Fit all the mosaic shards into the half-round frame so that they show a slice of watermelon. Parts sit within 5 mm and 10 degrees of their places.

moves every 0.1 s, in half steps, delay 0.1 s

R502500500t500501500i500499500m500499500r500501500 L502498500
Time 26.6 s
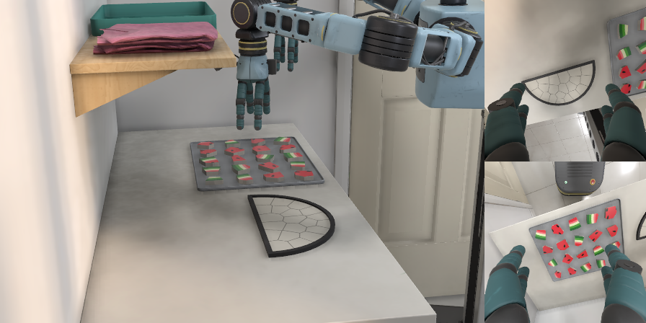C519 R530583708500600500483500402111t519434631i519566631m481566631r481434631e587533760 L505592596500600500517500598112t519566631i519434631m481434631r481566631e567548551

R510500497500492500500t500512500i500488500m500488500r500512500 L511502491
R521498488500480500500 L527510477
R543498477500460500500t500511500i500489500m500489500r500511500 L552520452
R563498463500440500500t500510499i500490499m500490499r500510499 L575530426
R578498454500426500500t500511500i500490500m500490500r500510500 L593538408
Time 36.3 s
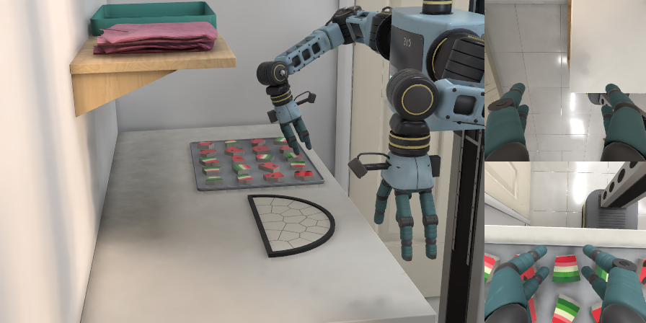C519 R538641698534594505516500401050t519466631i519533631m481533631r481467631e578562737 L562612485500600500488500599112t519566631i519434631m481434631r481566631e637568491

R502522498
R502522500
R502518500
hold
hold
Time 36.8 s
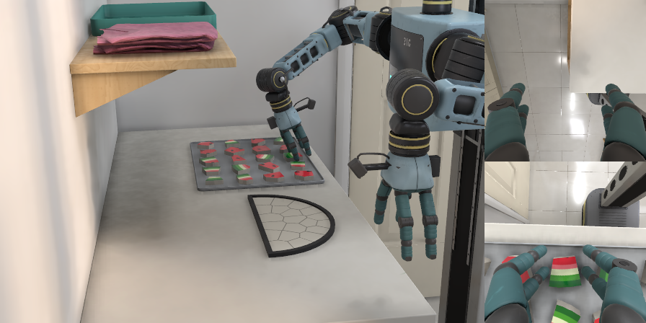C519 R538645698534594505516500401050t519466631i519533631m481533631r481467631e576563736 L562612485500600500488500599112t519566631i519434631m481434631r481566631e637568491

hold
R502500502
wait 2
Rm500487500r500513500
hold
Rm500487500r500513500
Rm500487500r500513500
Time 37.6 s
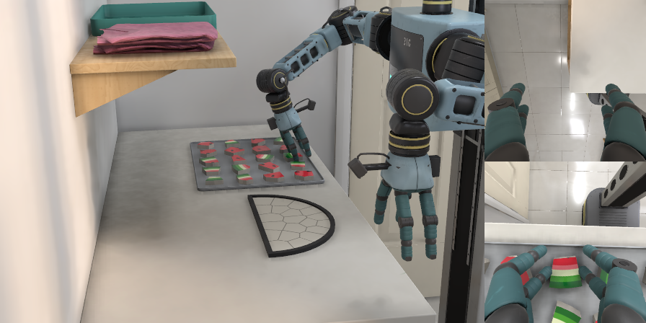C519 R538645698534594505516500401050t519466631i519533631m481528632r481472632e576563736 L562612485500600500488500599112t519566631i519434631m481434631r481566631e637568491

Rm500486499r500514499
hold
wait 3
R502484500
R500466498500496500500
R488448490500480500500
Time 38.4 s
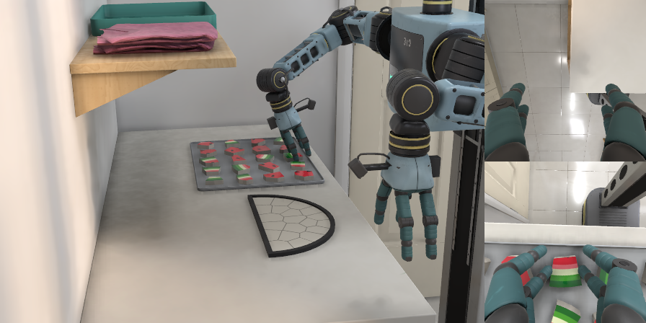C519 R538645698534594505516500401050t519466631i519533631m481527634r481472634e576563736 L562612485500600500488500599112t519566631i519434631m481434631r481566631e637568491

R475440476500456500500
R454452454500422500500
R439468436500392500500e395480463
R432484423500374500500e383480451
R435494419500366500500e391478440
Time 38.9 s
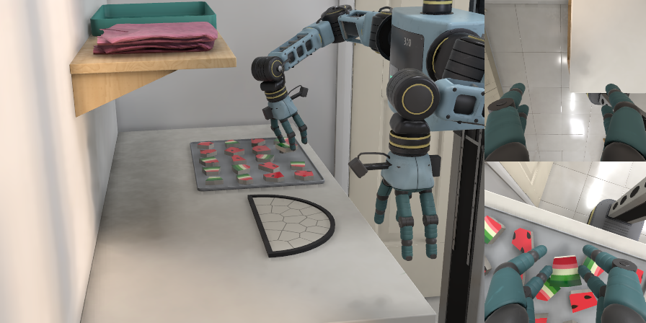C519 R530635691528594520560500420050t519466631i519533631m481527634r481472634e562560731 L562612486500600500488500599112t519566631i519434631m481434631r481566631e637567491

R441498418500364500500
R448498418498362500500
R453498417498362500500
R457498417498364500500e451488457
R463500415498364502500e463488464
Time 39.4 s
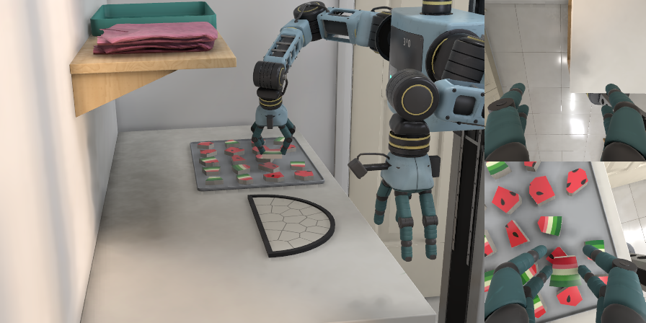C519 R517634674499594534600499506051t519466631i519533631m481527634r481472634e546557720 L562612485500600500488500599112t519566631i519434631m481434631r481566631e637568491

R468500417496364503500e474484472
R473500416496362501500
R477498415498362500500
R481498414498362500500
R487498413496362501500
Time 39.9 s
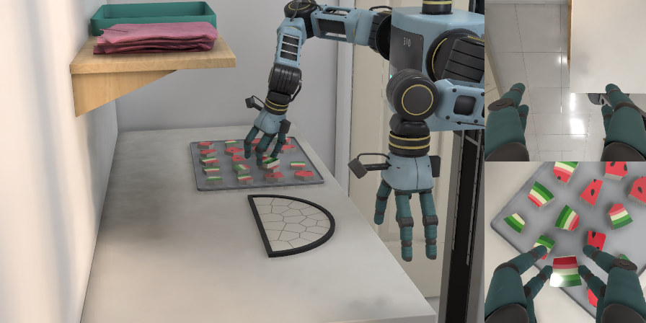C519 R510634657473594520558499582051t519466631i519533631m481527634r481472634e541555715 L562612485500600500488500599112t519566631i519434631m481434631r481566631e637568491

R491500412496362501500e497488494
R495500409496362501500
R499498409498362500500
R502498406498362498500
R506498403496364499500
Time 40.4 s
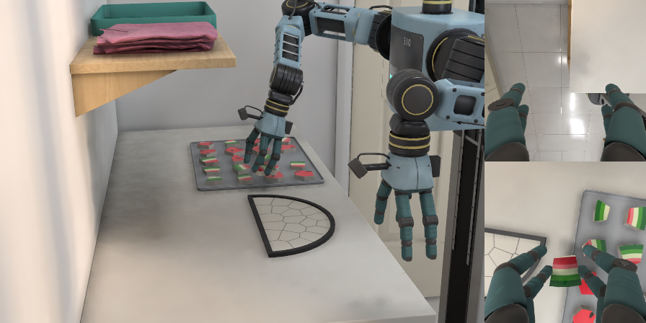C519 R508634635471594485453499588051t519466631i519533631m481527634r481472634e538552711 L562612485500600500488500599112t519566631i519434631m481434631r481566631e637568491

R510498402496366499500e468492449
R512502412496384499500e465498444
R513506428496404499500e470504451
R511512449496434499500
R508518470496458501500
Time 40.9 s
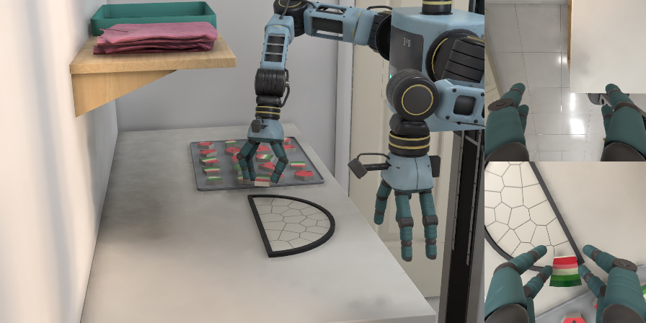C519 R510635616493595468402500522051t519466631i519533631m481527634r481472634e531552700 L562612485500600500488500599112t519566631i519434631m481434631r481566631e637568491

R506518487
R503518495498492500500
hold
R500506502
hold
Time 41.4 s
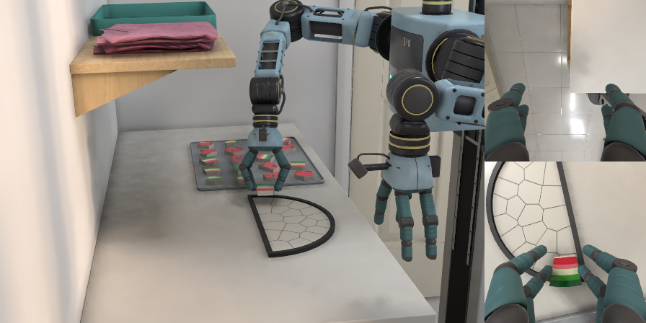C519 R511639613498594467400501509051t519466631i519533631m481527634r481472634e530554698 L562612485500600500488500599112t519566631i519434631m481434631r481566631e637568491

hold
hold
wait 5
R498506500
R496512499
R496512499
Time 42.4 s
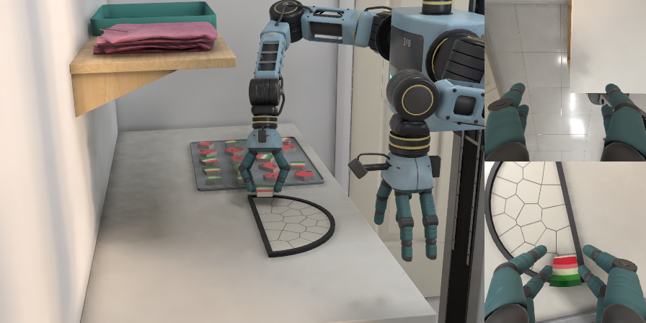C519 R511639613498594466400501509051t519466631i519533631m481527634r481472634e530554698 L562612485500600500488500599112t519566631i519434631m481434631r481566631e637568491

hold
R500502502
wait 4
R502504502
R503508504
R503510504
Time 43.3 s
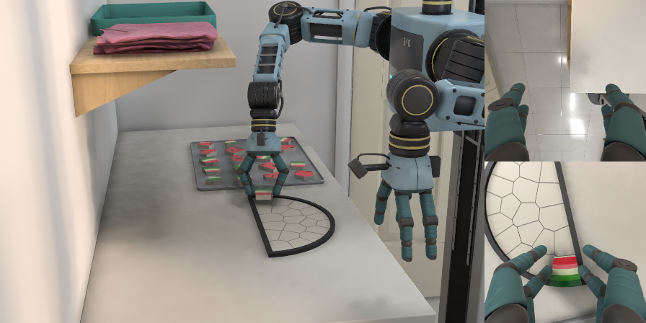C519 R510641613498594466400501509051t519466631i519533631m481527634r481472634e530555698 L562612485500600500488500599112t519566631i519434631m481434631r481566631e637568491

R501510504
R500510502
R499510504
R499506504500498500500
R499502506
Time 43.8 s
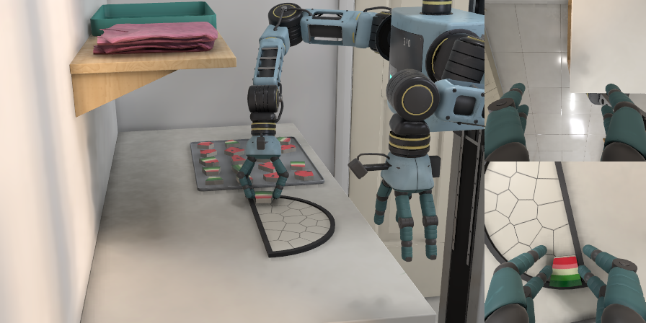C519 R510643613498594466400501509051t519466631i519533631m481527634r481472634e530557697 L562612485500600500488500599112t519566631i519434631m481434631r481566631e637568491

hold
hold
hold
Rm500490498r500510498
Rm500497500r500504500
Rt500499500i500501500m500501500r500499500
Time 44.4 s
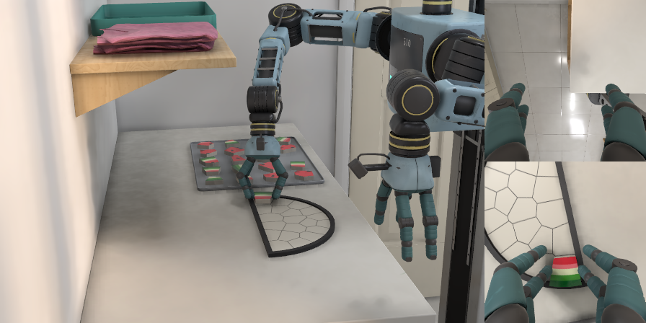C519 R510644614498594467400501508051t519466631i519533631m481527634r481472634e530557698 L562612485500600500488500599112t519566631i519434631m481434631r481566631e637568491

Rt500496500i500504500m500504500r500497500
Rt500497500i500503500m500504499r500496499
Rt500501500i500499500
Rt500503500i500498500m500503500
hold
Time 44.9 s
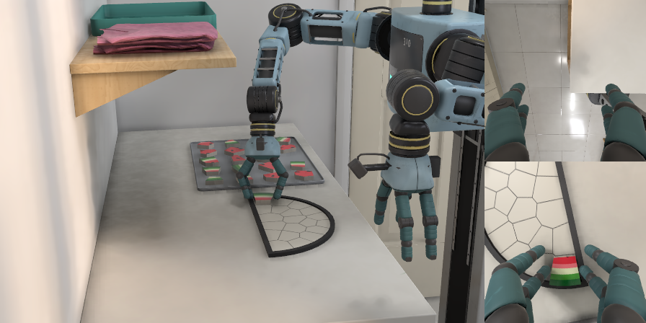C519 R510644614498594467400501508054t519464631i519535631m481531633r481468634e530557698 L562612485500600500488500599112t519566631i519434631m481434631r481566631e637568491

Rm500503499r500498499
Rm500506498r500495498
Rm500503498r500497498
Rm500501499r500499499
Rm500499499r500501499
Rr500502499
Rm500499500
Rm500499500r500501500
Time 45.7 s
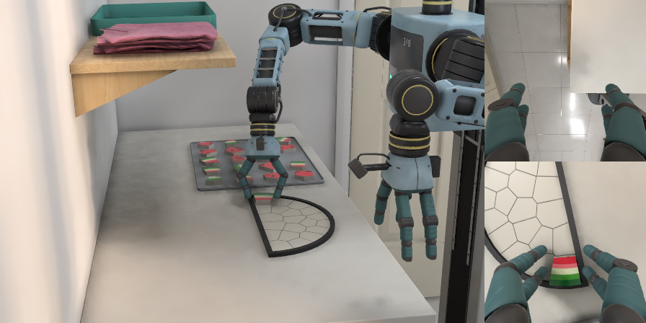C519 R510644614498594467400501508051t519466631i519534631m481534631r481466631e530557698 L562612485500600500488500599112t519566631i519434631m481434631r481566631e637568491

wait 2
R502482502t500502500i500496500m500496500r500504500
R501464504500504500500t500507499i500489498m500489498r500511498
R494454522500518500500t500503500i500495499m500495499r500505499
R482456544500540500500t500499500i500502500m500501500r500499500
R469468579500572500500t500497501i500505501r500495501
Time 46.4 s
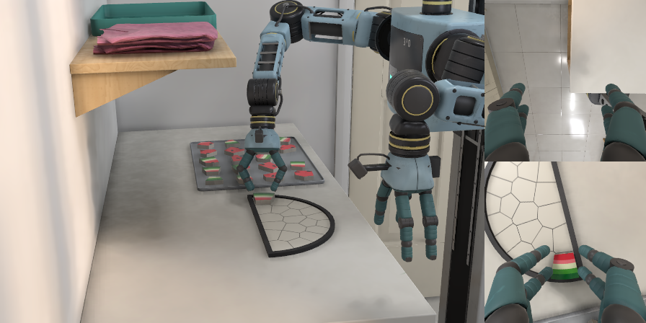C519 R509638616495594467402501517041t519470631i519528630m481528630r481472630e532554701 L562612485500600500488500599112t519566631i519434631m481434631r481566631e637568491

R458480608500598500500e546480569
R449490626500616500500
R446496631500624502500
R444498633500626502500
R442500633502628502500
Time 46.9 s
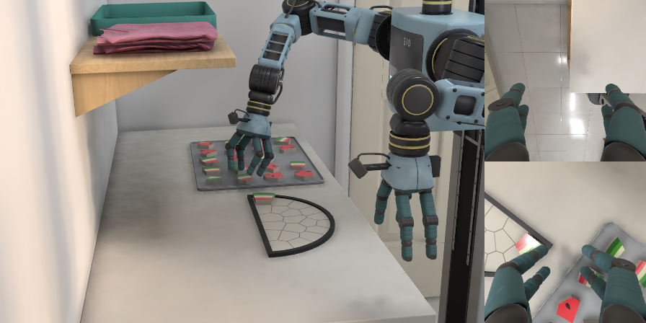C519 R499635638475594478436501577048t519468631i519532631m481531631r481468631e540552713 L562612485500600500488500599112t519566631i519434631m481434631r481566631e637568491

R440500634502628502500e526506528
R440500634502628502500e515502515
R440500634502628502500e505500505
R440500634502628502500
R438500632502628500500
